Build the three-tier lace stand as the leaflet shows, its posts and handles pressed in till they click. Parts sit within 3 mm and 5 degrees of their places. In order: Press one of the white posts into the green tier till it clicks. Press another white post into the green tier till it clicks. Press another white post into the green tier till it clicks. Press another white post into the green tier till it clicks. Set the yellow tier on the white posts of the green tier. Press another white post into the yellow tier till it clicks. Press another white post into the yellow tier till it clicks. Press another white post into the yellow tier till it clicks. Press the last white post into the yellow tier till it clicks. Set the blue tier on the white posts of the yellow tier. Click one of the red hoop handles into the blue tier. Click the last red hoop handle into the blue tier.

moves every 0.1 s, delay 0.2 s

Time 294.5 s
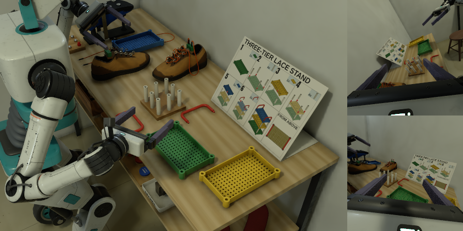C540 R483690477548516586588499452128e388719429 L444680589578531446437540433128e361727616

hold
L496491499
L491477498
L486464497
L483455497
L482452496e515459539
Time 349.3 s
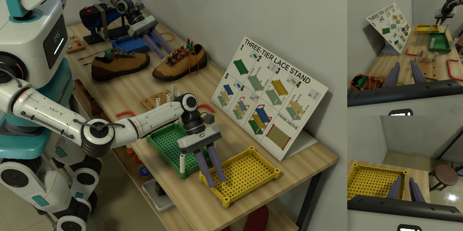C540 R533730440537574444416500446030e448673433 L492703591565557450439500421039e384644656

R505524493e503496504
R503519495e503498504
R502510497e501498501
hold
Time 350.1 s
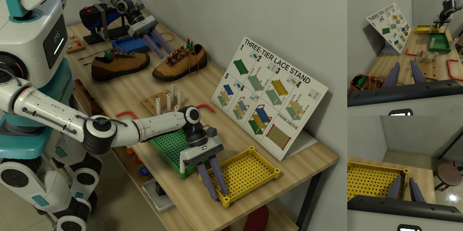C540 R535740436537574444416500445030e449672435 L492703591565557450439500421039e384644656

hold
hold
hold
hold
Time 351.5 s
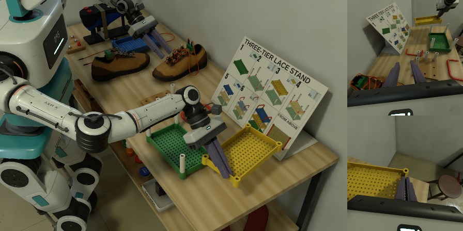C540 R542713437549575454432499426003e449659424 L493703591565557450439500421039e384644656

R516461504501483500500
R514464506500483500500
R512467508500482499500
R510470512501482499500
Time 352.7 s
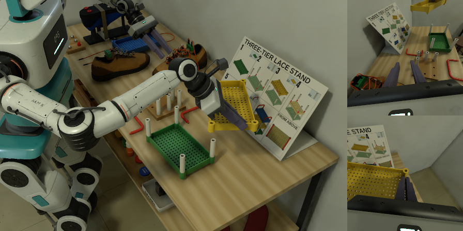C540 R551685458567574503505500400003e444648415 L493703591565557450439500421039e384644656

R476519522501483500500
R472522516501482501500
R469524510501482501500
R468528506501482500500
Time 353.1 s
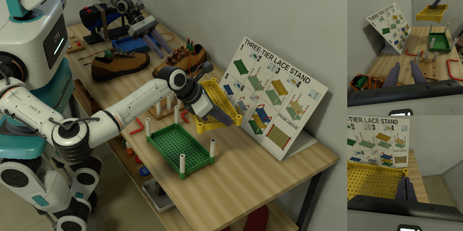C540 R539694470563574523535500406003e439654408 L493703591565557450439500421039e384644656

R469530504500484500500
R479528503500490501500
R490525502501495501500e494506496
R496515501
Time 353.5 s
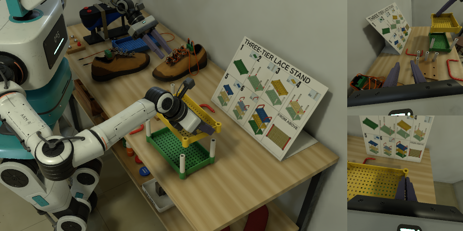C540 R527706473557574536554499416003e431660401 L492703591565557450439500421039e384644656

hold
R500499500500500501500
hold
hold
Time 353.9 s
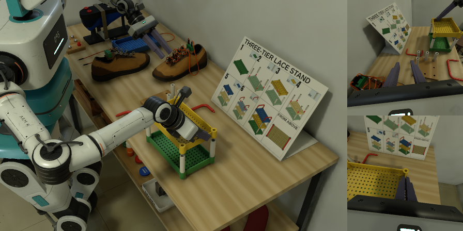C540 R526710473556574538556500417003e430661401 L492703591565557450439500421039e384644656

R500503500
R500506500
R500507500
R500507500
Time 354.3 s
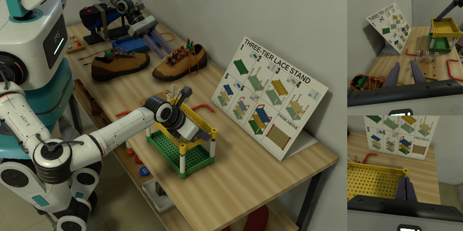C540 R526711473555574538556500417003e430661401 L492703591565557450439500421039e384644656

R500507500
R500507500
R500504500
R499502500
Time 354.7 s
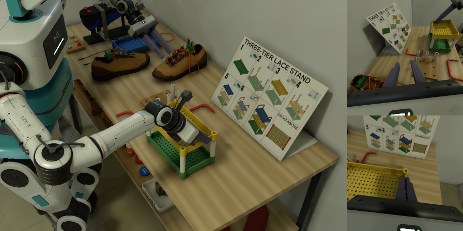C540 R527714473555574538556500417003e430662401 L492703591565557450439500421039e384644656

hold
hold
R500502500500500501527
hold
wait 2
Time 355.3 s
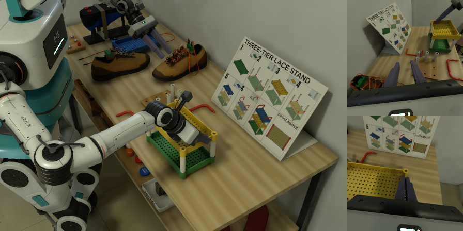C540 R527714473555574538556500417003e430662401 L492703591565557450439500421039e384644656

hold
hold
hold
hold
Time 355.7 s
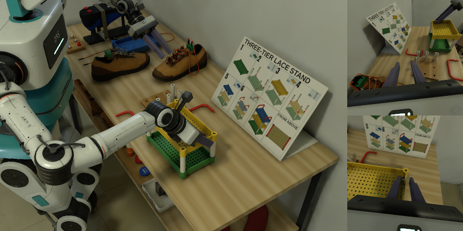C540 R527715473555575538556501417030e430662401 L492703591565557450439500421039e384644656

R497484499 L501506494500506500500
R495469494500499499500 L502512488501512500500
R494471481501499498500 L502515484501515500500
R493481467502498497500 L501517481500517501500
R492492456503498496500 L502517480501518501500
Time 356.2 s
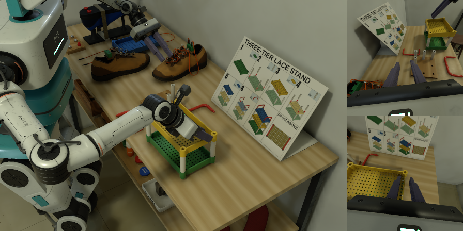C540 R525705469556573538557500418030e427659398 L493708587556558441428500431039e390646656

R492500452504497496500 L502518481501518500500
R492503450504497496500 L502520480501518500500
R492503449504497496500 L503521478501517500500
R492503449503497495500 L505521479501511500500e531507491
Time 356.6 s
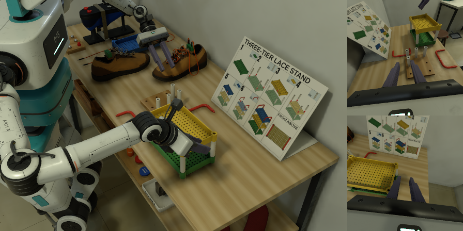C540 R521703449559568544560501420030e413658389 L494716578538559429412500453039e403650654

R492504449503498495500 L506519482500505500500e523506492
R492504449504498495500 L504510490
R492503449504497495500
R492504450503497495500
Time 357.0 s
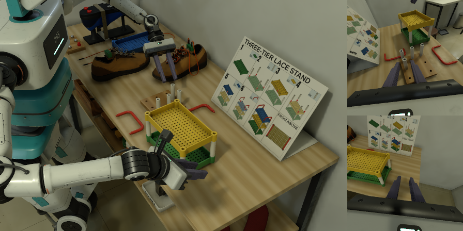C540 R517705426562561550562501422030e401658384 L496723570530559425407500464039e414654651

R492504452503497495500
R493504461503497496500
R496503472
R498502486500499499500
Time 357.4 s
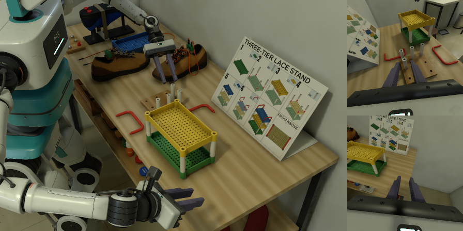C540 R514706405563554556566500425030e398660384 L496723570530559425407500463039e413653651

R500501496500500499500
R500501500
hold
L501502498
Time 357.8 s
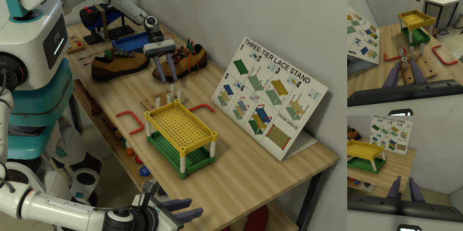C540 R513707402564552556566500425030e399661384 L496723571530559425407500463039e413653651

L504510491501500501500
L507519483
L508520482
L506516486
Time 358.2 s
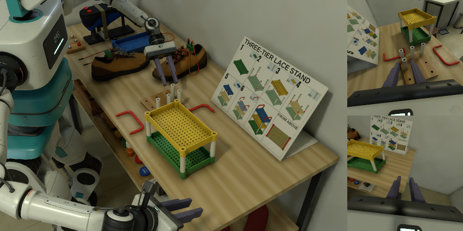C540 R513707402564552556566500425030e399661384 L498728567529560425407500463039e418655649

L503508492
L501502498500500500500
hold
L500500500500500500462
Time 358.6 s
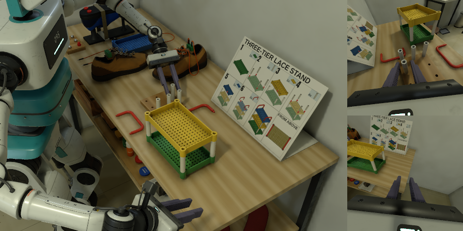C540 R513707402564553556566500425030e399661384 L499732563529560425407500463039e421658647

hold
hold
hold
hold
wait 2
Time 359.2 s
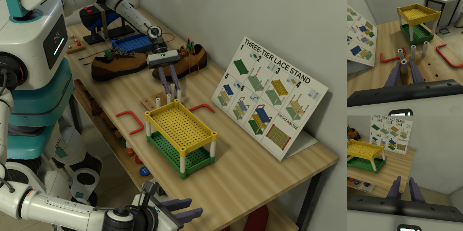C540 R513707402564553556566500425030e399661384 L499732563529560425407500463016e421658647

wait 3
L500491500
L500479499
L499467493
L498460484
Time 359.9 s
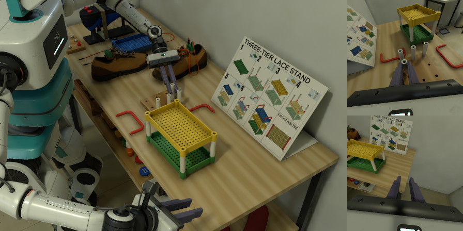C540 R513707402564553556566500425030e399661384 L499729563529560426407500463016e420656647

L497457474
L496458466
Re501500500 L496461461e515481493
L498464458
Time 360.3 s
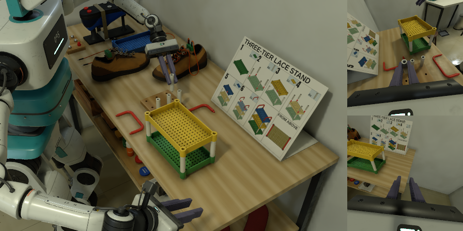C540 R513707402564552556566500425030e399661384 L498712554529560426407500463016e421649648

R500500500 L500469455
L502474452
L504479449
L505484448e534476467
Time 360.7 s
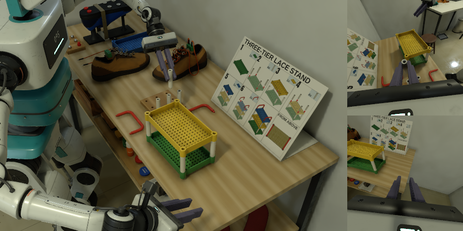C540 R513707402564553556566500425030e399661384 L497697535529560426407500464016e432641641

Re502496499 L507488447
L508490446499500499500
L508493446
L509494446
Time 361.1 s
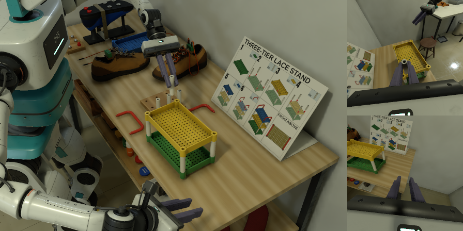C540 R513707402564553556566500425030e399660384 L500690512529560425407500464016e447631624

L509496446500499500500
L509497446
L509498446
L509501447
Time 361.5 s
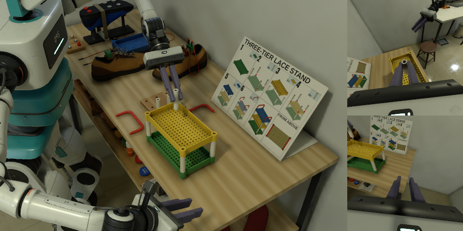C540 R513707402564553556566500425030e399660384 L503688487529560425407500464016e457626602

L509505447
L509509451
L506516466499499499500
L504521484
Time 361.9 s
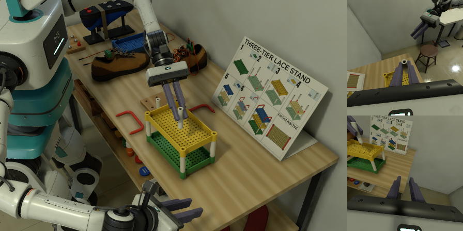C540 R513707402564553556566500425030e399660384 L506689464529560425407500464016e462630580

L503515495
L501506500
hold
hold
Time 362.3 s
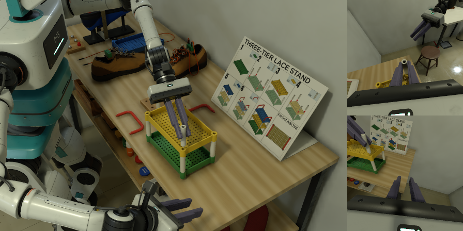C540 R513707402564553556566500425030e399660384 L508696457530559425407500463016e463633575

hold
hold
L500504501501500501500
L500507501e500500497
L500508500e500501497
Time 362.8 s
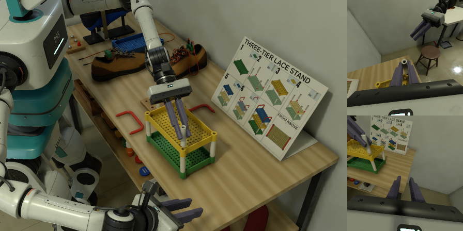C540 R513707402564553556566500425030e399660384 L508696457530559425407500463016e463633575

L500508500
L500511501501500500500
L500511501502500501500
L500514501
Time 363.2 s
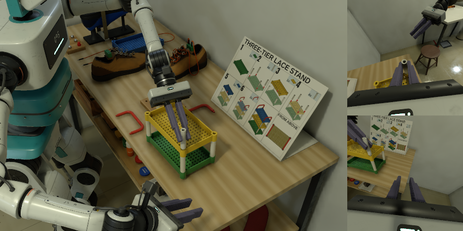C540 R513707402564553556566500425030e399660384 L507700457529560426407500463016e463634574

L500519501503500502500
L500523502504500502500
L499528502505500502500
L499528503
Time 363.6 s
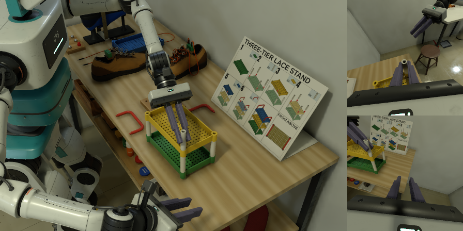C540 R513706402564552556566499425030e399660384 L508700457529560425407499463016e463636573

hold
hold
hold
L499521503504500502500
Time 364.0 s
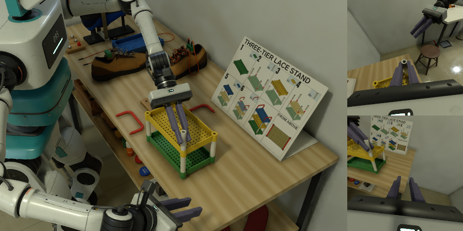C540 R513707402564552556566499425030e399660384 L508700457529560425407500464016e463636573

L499513503503500501500
L499507502502500501500
L500503501501500500523
L500502501
hold
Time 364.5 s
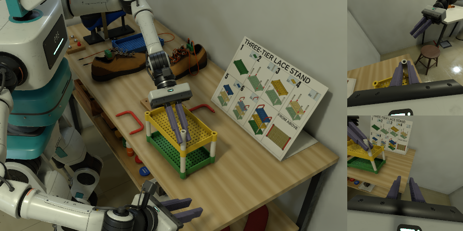C540 R513707402564552556566500425030e399660384 L508700457529559425407500464016e463635574

hold
hold
hold
hold
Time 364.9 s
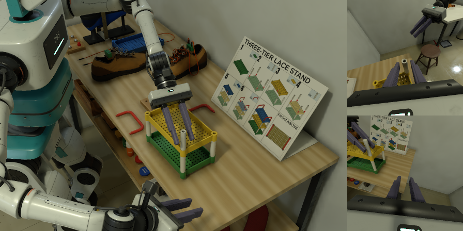C540 R513707402564552556566500425030e399660384 L508701457529560425407500464039e463635574

L499484502
L498468506
L497464516
L496471526
L497488538e495488536
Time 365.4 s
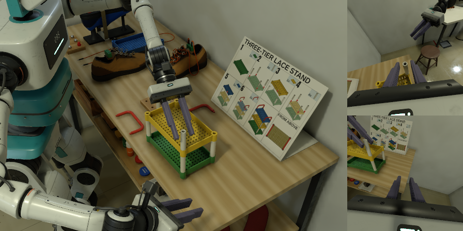C540 R513707402564552556566500425030e399660384 L507692459529560425407500464039e462629579

L497506546
L497515550
L497517551
L496516551
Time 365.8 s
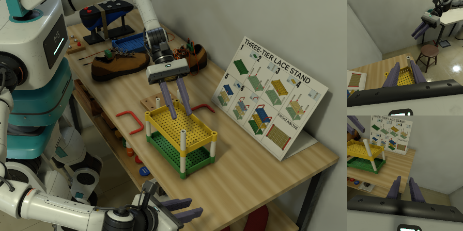C540 R513707402564552556566500425030e399660384 L506689477530560426407500463039e459627597

L496516550500500500500
L496516550
L496516550
L496517550
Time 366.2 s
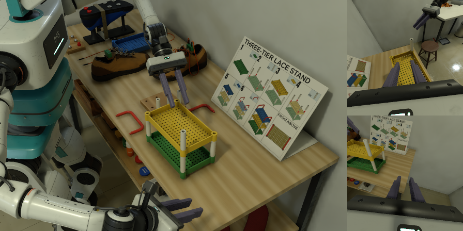C540 R513707402564552556566500425030e399660384 L504696499530559425407500463039e452634617

L497516550
L497516550
L497516550
L497516550499500500500
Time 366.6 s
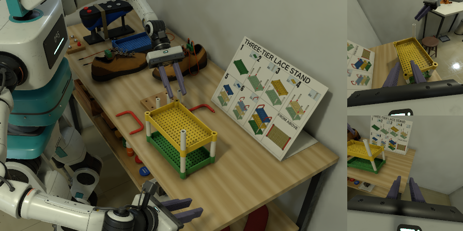C540 R513707402564552556566500425030e399660384 L503702522530560425407500463039e440644634

L497517550
L497517550
L497517549
L498521546
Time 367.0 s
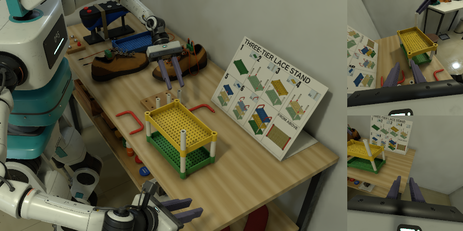C540 R513707402564552556566500425030e399660384 L502710544530559425407500463039e426652645

L500524539
L503524517e501505499
L505521496
L505512491
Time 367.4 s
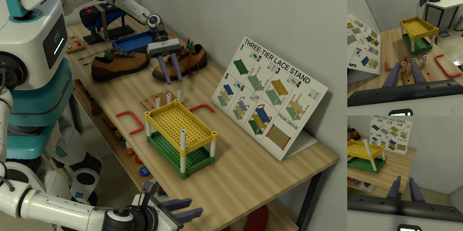C540 R513707402564552556566500425030e399660384 L501719563530559425407500463039e420655648

hold
hold
hold
L504510491500501500500
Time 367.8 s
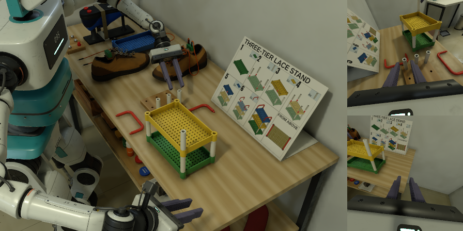C540 R513707402564553556566500425030e399660384 L503723560530559425407500463039e422656646

L508520482
L508520481
L506515486
L503508492
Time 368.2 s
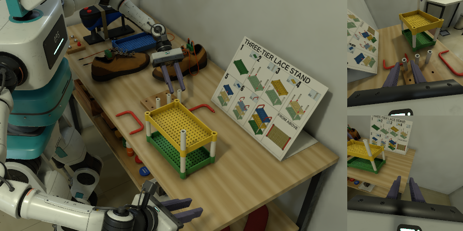C540 R513707402564553556566500425030e399660384 L505729555529559424407500464039e428660643

hold
hold
L500500501500500500462
hold
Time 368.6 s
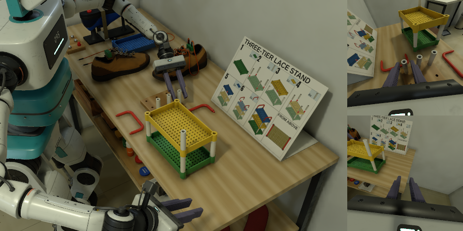C540 R513707402564553556566500425030e399660384 L506732552529559425407500464039e429661641

L500500500
hold
hold
hold
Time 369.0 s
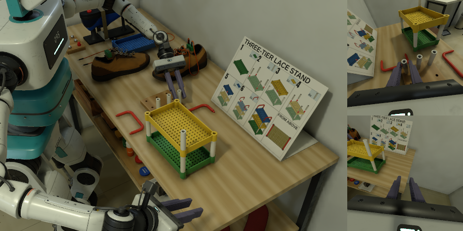C540 R513707402564553556566500425030e399660384 L506732552529559425407500464017e429661641

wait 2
L500490500
L501480499
L504471491
L507466480500500500500
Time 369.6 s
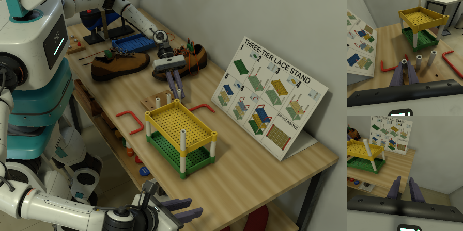C540 R513707402564553556566500425030e399660384 L506729552529559425407500464016e429659642

L512467468
L515472460
L517475457e530482476
L518477456
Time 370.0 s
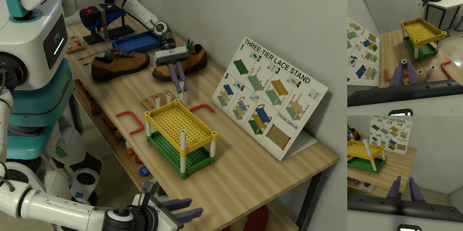C540 R513707402564553556566500425030e399660384 L510715542529559425407500464016e436653637

L518478454
L517479454
L517480454
L517482454
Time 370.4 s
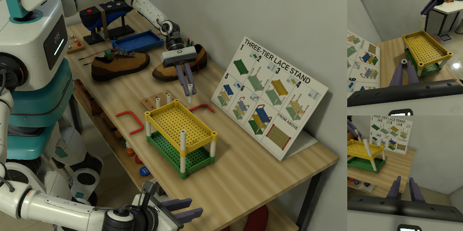C540 R513707402564553556566500425030e399660384 L518705522529559425407500464016e449645624

L517483453
L517483453
L517483452
L517483452
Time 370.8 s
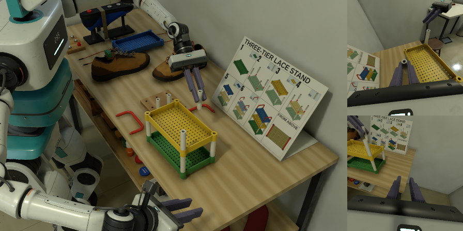C540 R513707402564553556566500425030e399660384 L525697501529559425407500464016e459642606

L517487453
L515493457500499499500
L509507472
L504519489
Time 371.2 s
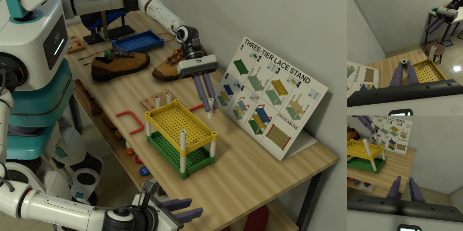C540 R513707402564553556566500425030e399660384 L532691480529559425407499464016e463641584

L502516499
hold
hold
hold
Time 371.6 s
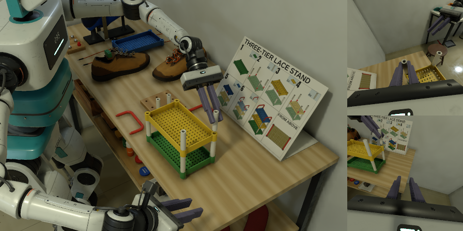C540 R513707402564553556566500425030e399660384 L534696475530559425407500463016e464645581

L499504502
L499508502
L499510502
L500509501500500501500
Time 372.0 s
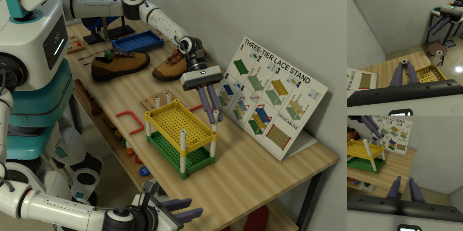C540 R513707402564552556566500425030e399660384 L534697475530559425407500463016e464646581

L500511501501500501500
L500512500502500501500
L499515500503500502500
L499521501
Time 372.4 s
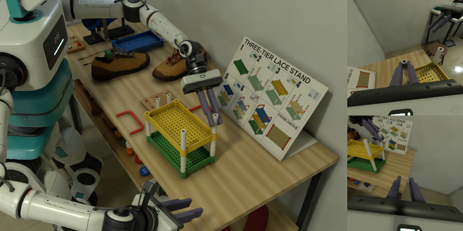C540 R513707402564552556566500425030e399660384 L534700475530559425407500463016e464648581

L498526501504501503500
L498530501505501503500
hold
L497531502
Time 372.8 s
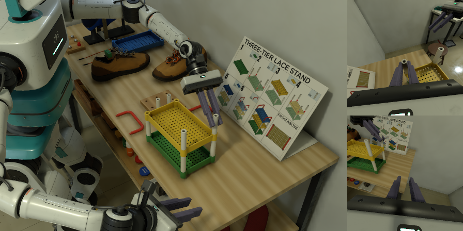C540 R513706402564552556566499425030e399660384 L534700475530559425407499463016e464649580

hold
hold
L498522501504501502500
L498515501503501501500e499497500
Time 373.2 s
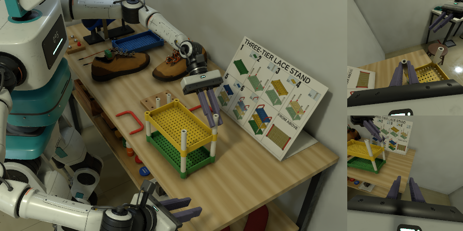C540 R513706402564552556566499425030e399660384 L534700475530559425407500463016e464649580

L499508501502500501500
L499503500501500500523
L499502500
hold
